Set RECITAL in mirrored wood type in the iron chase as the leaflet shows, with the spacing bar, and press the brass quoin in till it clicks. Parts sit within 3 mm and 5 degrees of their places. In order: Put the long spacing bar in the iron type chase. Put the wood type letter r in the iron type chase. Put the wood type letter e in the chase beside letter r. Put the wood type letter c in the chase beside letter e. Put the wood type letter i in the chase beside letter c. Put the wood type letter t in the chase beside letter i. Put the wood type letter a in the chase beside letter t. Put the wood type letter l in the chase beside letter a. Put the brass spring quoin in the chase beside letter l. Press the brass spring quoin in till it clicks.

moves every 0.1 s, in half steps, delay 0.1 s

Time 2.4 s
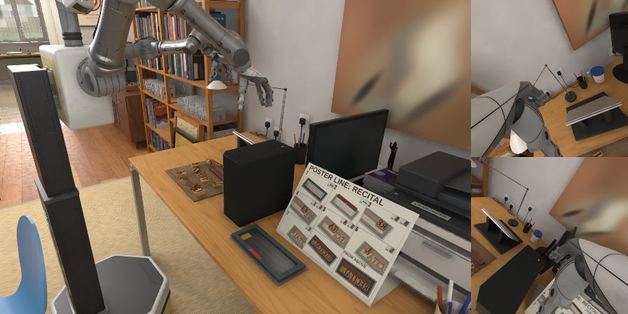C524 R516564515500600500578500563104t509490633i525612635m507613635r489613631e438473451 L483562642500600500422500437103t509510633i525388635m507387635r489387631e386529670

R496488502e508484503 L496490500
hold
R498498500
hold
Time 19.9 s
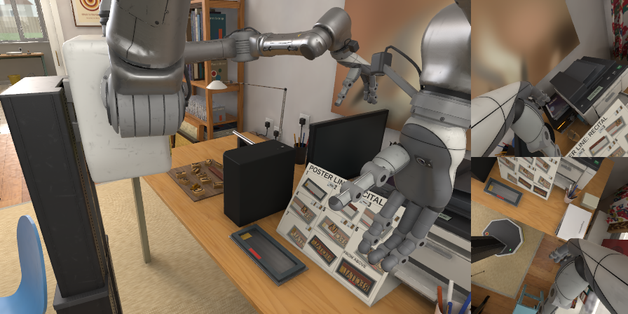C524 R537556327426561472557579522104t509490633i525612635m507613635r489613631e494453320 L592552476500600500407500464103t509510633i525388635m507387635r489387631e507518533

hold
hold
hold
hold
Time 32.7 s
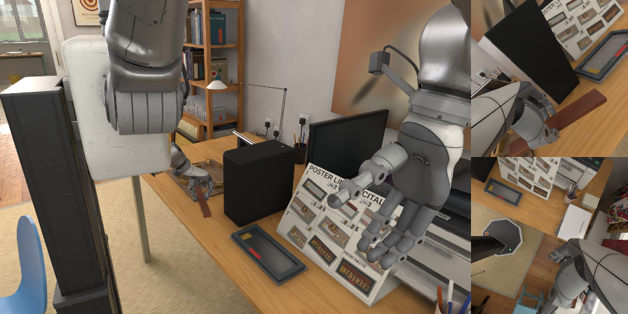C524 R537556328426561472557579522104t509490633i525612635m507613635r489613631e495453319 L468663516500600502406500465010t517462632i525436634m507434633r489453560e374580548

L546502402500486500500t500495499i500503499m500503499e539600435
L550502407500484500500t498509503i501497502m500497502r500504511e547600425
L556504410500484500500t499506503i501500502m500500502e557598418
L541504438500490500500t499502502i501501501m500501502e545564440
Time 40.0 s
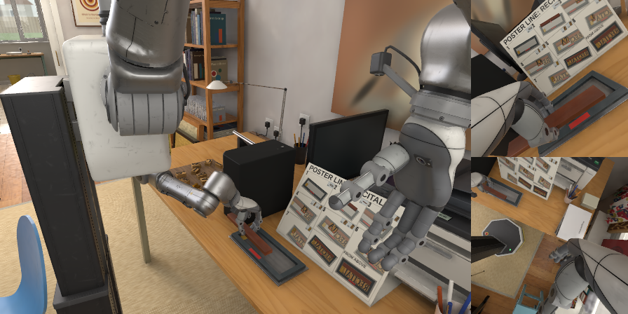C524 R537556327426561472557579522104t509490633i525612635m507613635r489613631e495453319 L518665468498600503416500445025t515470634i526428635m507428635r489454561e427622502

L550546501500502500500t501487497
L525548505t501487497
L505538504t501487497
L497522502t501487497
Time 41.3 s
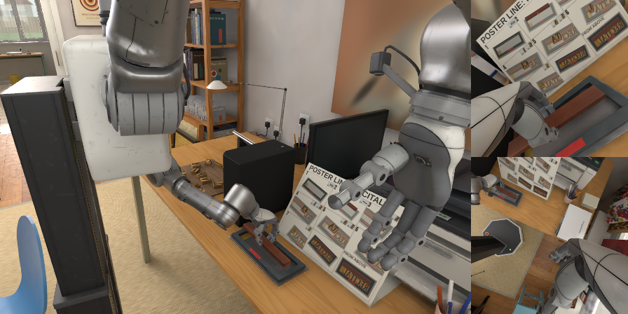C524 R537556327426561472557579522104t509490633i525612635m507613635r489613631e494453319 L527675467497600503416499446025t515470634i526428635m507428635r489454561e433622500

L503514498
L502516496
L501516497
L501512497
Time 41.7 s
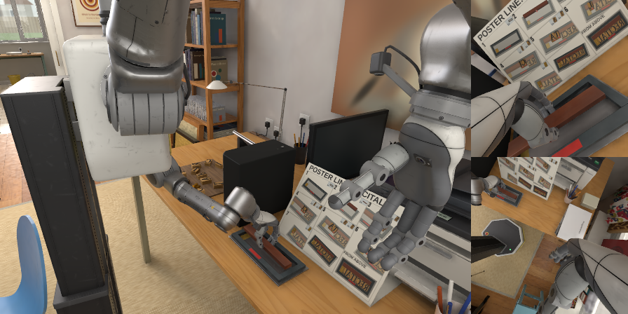C524 R537556327426561472557579522104t509490633i525612635m507613635r489613631e494453319 L528678467498600503416500445025t515470634i526428635m507428635r489454561e433622499

L502506496
L501506497498498497500
L498510501495498496500
L497512502
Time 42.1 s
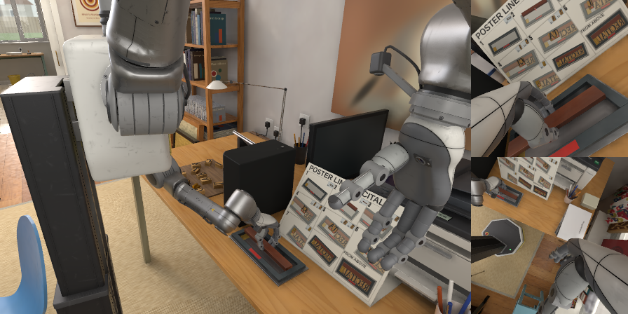C524 R537556328426561472557579522104t509490633i525612635m507613635r489613631e494453319 L529680466499600501417500444025t515470634i526428635m507428635r489454561e433623498

L497512502
L497510502499500498500
hold
hold
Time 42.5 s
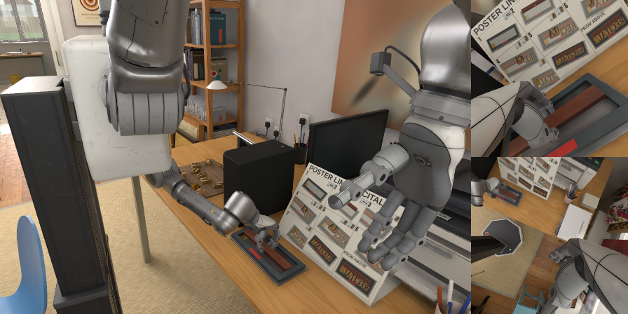C524 R537556327426561472557579522104t509490633i525612635m507613635r489613631e494453319 L529682466500600500417500444025t515470634i526428635m507428635r489454561e432623499

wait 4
L497500502
hold
hold
hold
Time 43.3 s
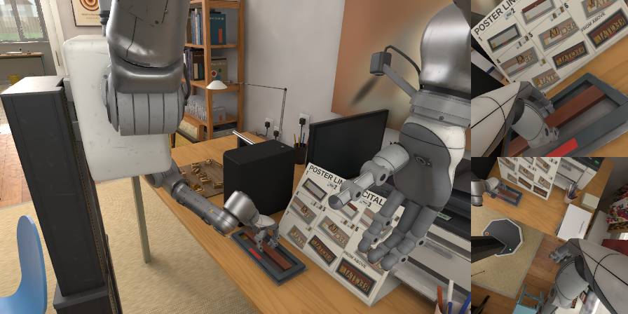C524 R537556327426561472557579522104t509490633i525612635m507613635r489613631e494453319 L528681466500600500417500444025t515470634i526428635m507428635r489454561e432623499

L498502501t501493498i500503499m500503499
L498504501t500501500i500501500m500501500
Li500499500m500499500
hold
Lt500500499i500499500m500498500
Lt500501500i500499500
Lt499505500i500495500m500495500
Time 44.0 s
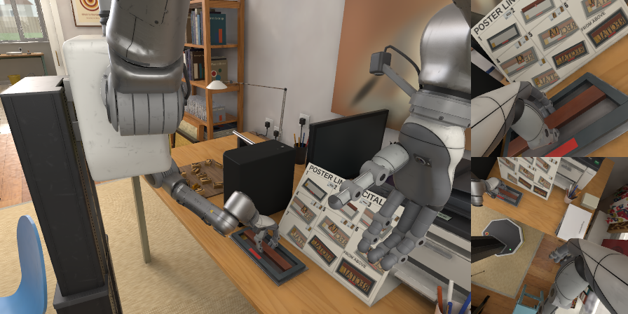C524 R537556327426561472557579522104t509490633i525612635m507613635r489613631e494453319 L528682467500600500417500444030t515472634i526427635m507426635r489454561e432623499

Lt499508500i500493500m500493500r500502505
L498500501504500495500t499506500m500495500r500501506
L497498499508500490500r500501506
L496496498511500484500r500501505e493500504
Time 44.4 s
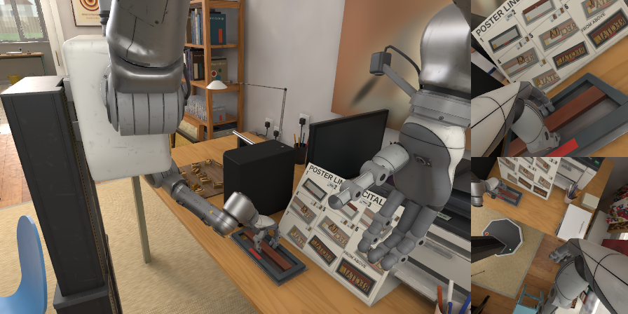C524 R537556328426561472557579522104t509490633i525612635m507613635r489613631e494453319 L528681467502600502417503444043t514479634i526420635m507420635r489455566e432623499

L496494498513500480500m499500500r500501504
L497496499513500480500r500501503
L499496498510502482500
L505498504507502488500
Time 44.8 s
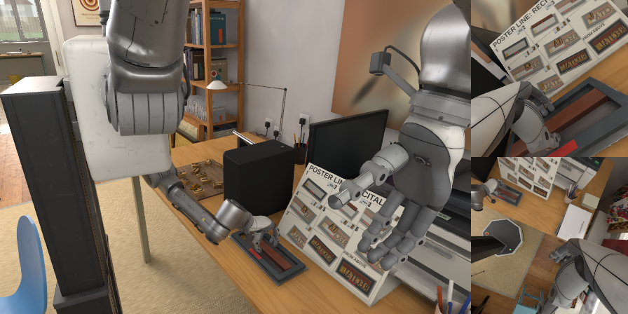C524 R537556328426561472557579522104t509490633i525612635m507613635r489613631e494453319 L529680466516598511418519446043t514479634i526420635m507420635r489456571e430623499

L511502510504500495500
L519502514
L521500515
L518502513499500498500t500499500
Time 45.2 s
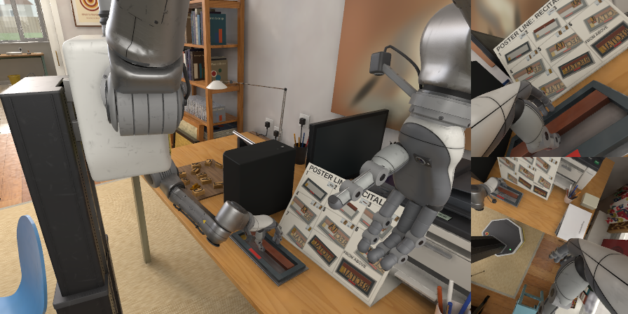C524 R537556327426561472557579522104t509490633i525612635m507613635r489613631e494453319 L532680469520597514419524446044t514480634i526420635m506420635r489457571e431623499

L511502510
L508500509
L507500507
L501498502t500499500
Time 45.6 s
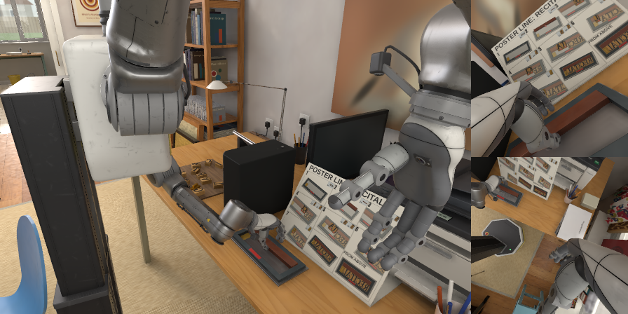C524 R537556327426561472557579522104t509490633i525612635m507613635r489613631e494453319 L535680470520597513419524446044t514480634i526420635m506420635r489457571e433622500

L493496497
Lt500498500
Lt500499500
L498500501
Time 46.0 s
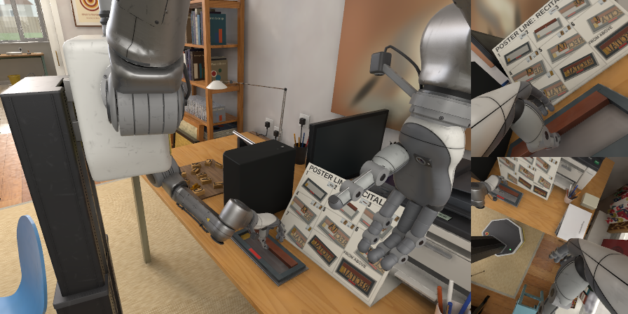C524 R537556327426561472557579522104t509490633i525612635m507613635r489613631e494453319 L535679470520597513419524446042t514478634i526420635m506420635r489457571e432622500

Lt500501500
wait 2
L497482499t500499500e504498507
L494462502500498500500t500499500e501498509
L479448504500492500500e487502501
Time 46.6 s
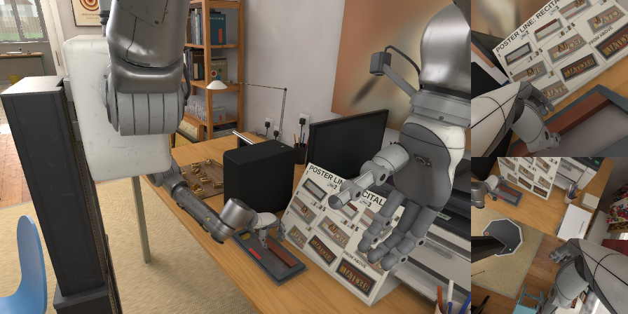C524 R537556327426561472557579522104t509490633i525612635m507613635r489613631e494453319 L535676470520597513419524446043t514479634i526420635m506420635r489457571e432622501

L457444506498484501500e469506489
L427458509499474503500e450508477
L406478513499464503500e437508464
L396494516499460503500e429506463
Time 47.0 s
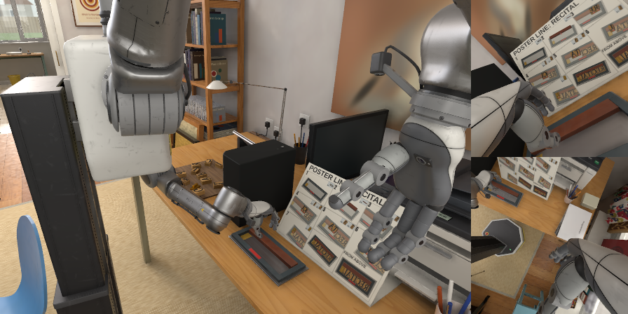C524 R537556328426561472557579522104t509490633i525612635m507613635r489613631e494453319 L523666472517597515428523435042t514478634i526420635m506420635r489457571e422624497

L392502521499460503500e425502465
L393504530498462504500e423498473
L397504540498464504500e424494485
L402504551498468504500e423488499
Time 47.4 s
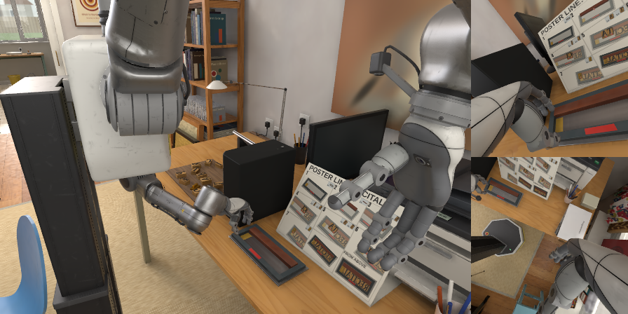C524 R537556327426561472557579522104t509490633i525612635m507613635r489613631e495453319 L501665477511598516448520417042t514478634i526420635m506420635r489457571e405623493

L408504564498474504500
L414504574497480502500
L423504580498482501500e430472535
L432502586499486503500e437468547
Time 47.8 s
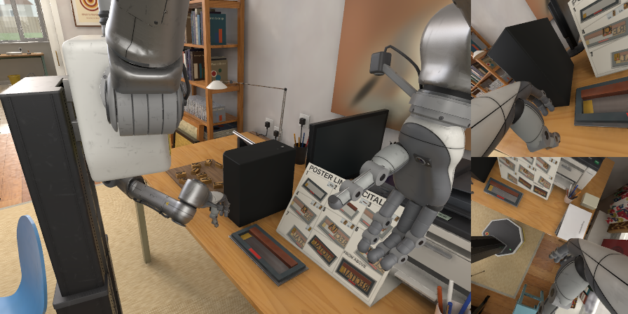C524 R537556327426561472557579522104t509490633i525612635m507613635r489613631e495453319 L484665489507599515462517409042t514478634i526420635m506420635r489457571e392620496

L439502594498490504500e442464554
L446504598497494502500e445460559
L454502598498496501500e452458562
L459500602498496501500e457454563
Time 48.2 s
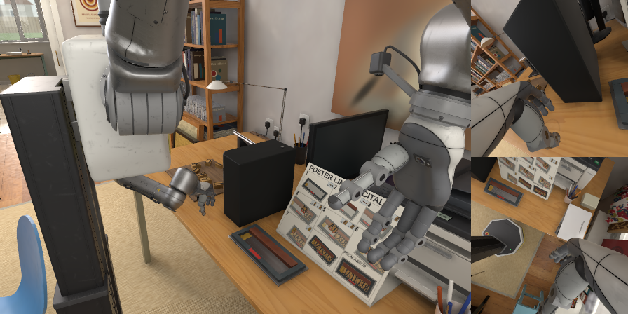C524 R537556328426561472557579522104t509490633i525612635m507613635r489613631e495453319 L471665508504599513469514406042t514478634i526420635m506420635r489457571e379612507

L462500605497496499500e462450562
L466502607498496501500e466448562
L471502606498498501500e475448561
L475502606497498502500e479448561
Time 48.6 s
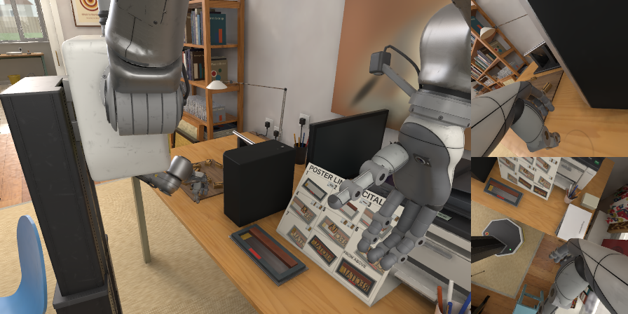C524 R537556328426561472557579522104t509490633i525612635m507613635r489613631e495453319 L463665533503599511472511405042t514478634i526420635m506420635r489457571e370599524

L478500607e484450557
L479500608497496499500e488450552
L481500607497494499500e493454549
L482500609498492501500e500458545
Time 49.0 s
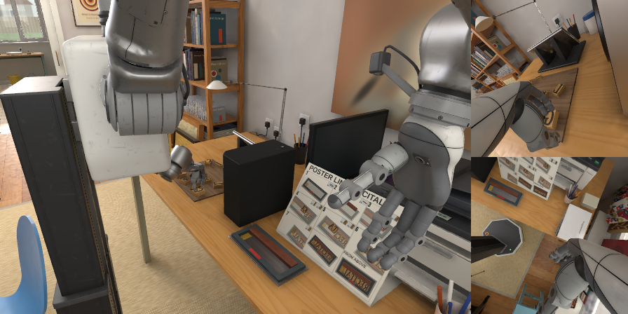C524 R537556328426561472557579522104t509490633i525612635m507613635r489613631e495453319 L459665553502600508473509404042t514478634i526420635m506420635r489457571e367591533

L483500608498492501500e505462542
L486500608498490501500e510464541
L486500608497488499500e515470538
L488500607497486499500e517476534
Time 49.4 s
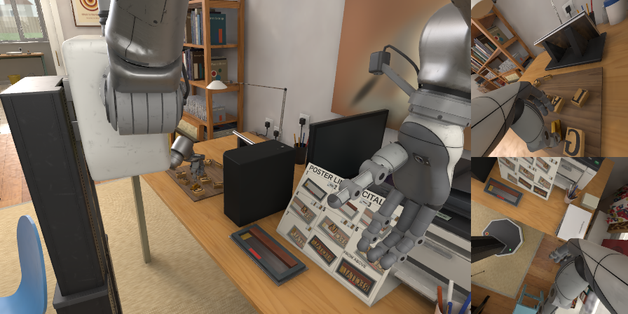C524 R537556328426561472557579522104t509490633i525612635m507613635r489613631e495453319 L456665580501600506480506402042t514478634i526420635m506420635r489457571e370581544

L486500608500482500500e523482533
L486500608500480500500e529486531
L485500607498476501500e535490530
L485498607498472501500e542496528
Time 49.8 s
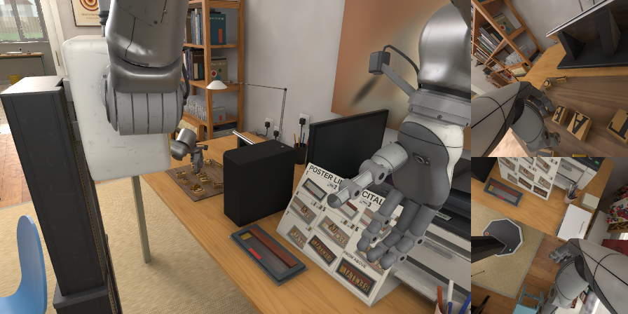C524 R537556328426561472557579522104t509490633i525612635m507613635r489613631e495453319 L453666603501600503493503400042t514478634i526420635m506420635r489457571e376579550

L485500607498470501500e548502526
L486502604498468501500e557506526
L486506601498466501500e564510523
L488516589500470500500
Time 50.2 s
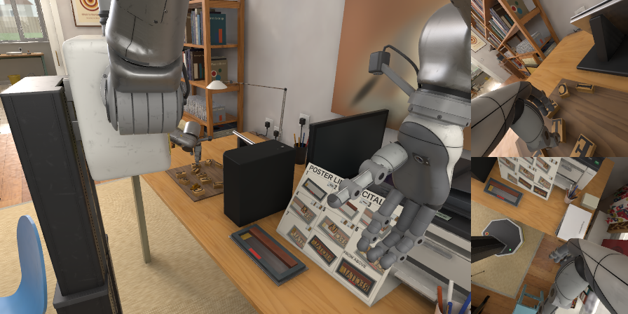C524 R537556328426561472557579522104t509490633i525612635m507613635r489613631e495453319 L450666626500600501516501401042t514478634i526420635m506420635r489457571e388580556

L489528571500476500500
L492532543501484502500
L496530517
L499520503503498501500
